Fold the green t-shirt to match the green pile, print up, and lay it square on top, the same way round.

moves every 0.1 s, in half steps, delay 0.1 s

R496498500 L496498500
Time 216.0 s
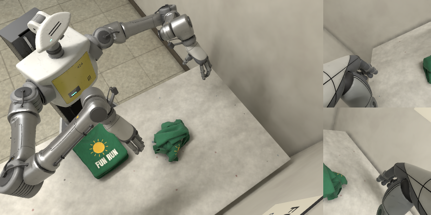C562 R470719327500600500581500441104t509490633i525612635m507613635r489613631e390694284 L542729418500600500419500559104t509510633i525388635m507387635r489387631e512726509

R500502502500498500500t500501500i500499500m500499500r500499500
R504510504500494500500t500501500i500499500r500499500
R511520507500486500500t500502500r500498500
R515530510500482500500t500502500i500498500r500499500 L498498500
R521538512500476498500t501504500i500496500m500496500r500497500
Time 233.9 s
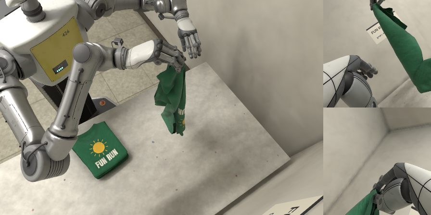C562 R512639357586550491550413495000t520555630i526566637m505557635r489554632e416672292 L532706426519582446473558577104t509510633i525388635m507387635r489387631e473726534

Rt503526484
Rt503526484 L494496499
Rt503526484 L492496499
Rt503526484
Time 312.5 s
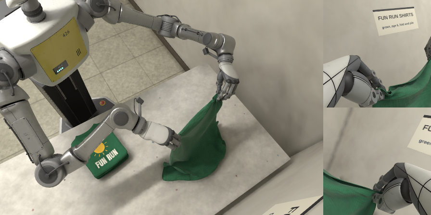C562 R512718325549587497577455455000t520556629i525565637m505558634r489554632e399726298 L563717375479578441465551579000t517457635i526443636m505447636r488449632e509722484

R466542533499492506500t502525485e478518500 L464542532505504494500t506459477
R466540535498494504500t502525485 L464540532507506495500t506459477
R464540534498494504500t502525485 L464540532507506495500t506459477
R464540532498492504500t502525484 L464540532507504495500t506459477
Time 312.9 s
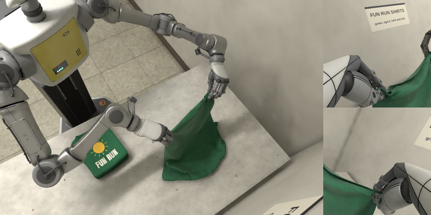C562 R506726332547588498580457459000t520556629i525565637m505558634r489554632e395729298 L557725381480580444469549581000t517457635i526443636m505447636r488449632e505725490

R467538529499492506500t502525484 L467536529507504495500t506459477
R471532527500494504500t502525484 L469530527505504494500t506459477
R478524522498496504500t502525485 L476522520504504496500t506459477
R482516516t502525485 L482516514t506459477
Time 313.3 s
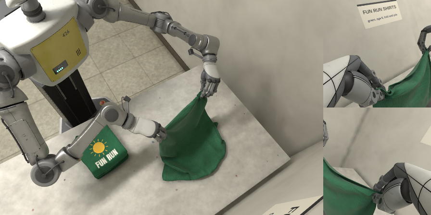C562 R500733338544590499583458463000t520556629i525565637m505558634r489554632e391734300 L551733387482583447473547584000t517457635i526443636m505447636r488449632e500729498

R489510509500498502500t502525485 L489508507t506459477
Rt502525485 L494502503t506459477
Rt502525484m500490495 Lt506459477
Rt502525484 Lt506459477
Rt502525484 Lt506459477
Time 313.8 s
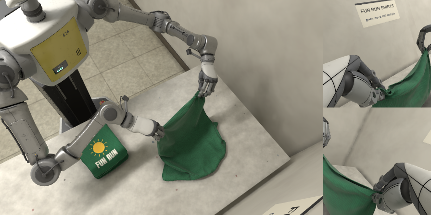C562 R499735339543590499584459465000t520556629i525565637m505558634r489554632e390736301 L549735389482584448474547584000t517457635i526443636m505447636r488449632e499729500

Rt502525485 Lt506459477
Rt502525485 Lt506459477
Rt502525485 Lt506459477
Rt502525484 L496498500500502498500t506459477
R494502503500498500500t502525484 L494502503t506459477
R489508507t502525484 L489508507502502498500t506459477
R482518514498496502500t502525485e490504497 L482516514504502496500t506459477
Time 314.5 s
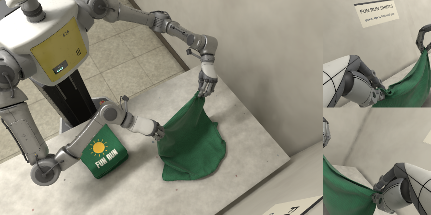C562 R499735340543590499584459465000t520556629i525565637m505558634r489554632e390736301 L549735389482584448475547585000t517457635i526443636m505447636r488449632e499730500

R478524520498494504500t502525485 L478522518505502494500t506459477
R475530523498492504500t502525485 L473530523507504493500t506459477
R473534525498492504500t502525484 L471534525507506493500t506459477
R471538527497492506500t502525484 L469536527507506493500t506459477
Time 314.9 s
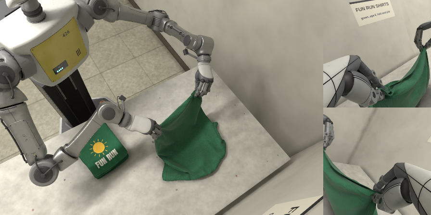C562 R494741344541591499587461470000t520556630i525565637m505558634r489554632e386739301 L545741393484587452478544587000t517457635i526443636m505447636r488449632e495731506

R469538529497492506500t502525484 L469536527507506493500t506459477
R469538529497492506500t502525485 L469536527507506493500t506459477
R471538529498492504500t502525485 L469536527507504493500t506459477
R471538529497490506500t502525485e481510504 L469536527507504493500t506459477
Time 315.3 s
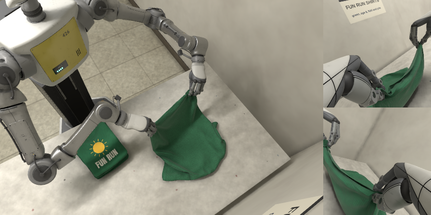C562 R489749349538593499589463475000t520556629i525565637m505558634r489554632e383742303 L540748398487589456484542589000t517457635i526443636m505447636r488449632e491732510

R471538529497490506500t502525485e484508502 L469538527509506493500t506459477
R471538527497492506500t502525484e483510504 L469538527509506493500t506459477
R471538527500492504500t502525484e481514508 L469538527507506495500t506459477
R473536527500492504500t502525484e483512508 L469536527507506493500t506459477
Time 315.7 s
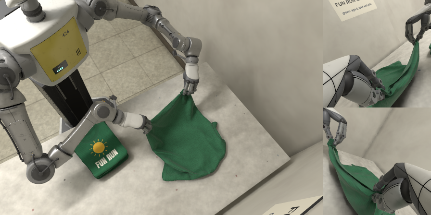C562 R483757355535594499592466481000t520556630i525565637m505558634r489554632e379744304 L534757404490592461489537592000t517457635i526443636m505447636r488449632e486733516

R471538529497490506500t502525484 L469536527507504493500t506459477
R471538529497490506500t502525485 L469536527507504493500t506459477
R471538527497492506500t502525485 L469538527507506493500t506459477
R471540527498492504500t502525484 L469538527507506495500t506459477
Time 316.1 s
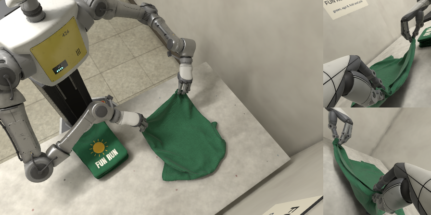C562 R478765361531595500594469488000t520556629i525565637m505558634r489554632e375747306 L528765410494594466493534594000t517457635i526443636m505447636r488448632e481734521

R471540527498494504500t502525484 L471538527507504495500t506459477
R471538527498494504500t502525484 L471538527507504495500t506459477
R471538527t502525485e485514512 L469538527t506459477
R471540527500494502500t502525485 L471538527504502496500t506459477
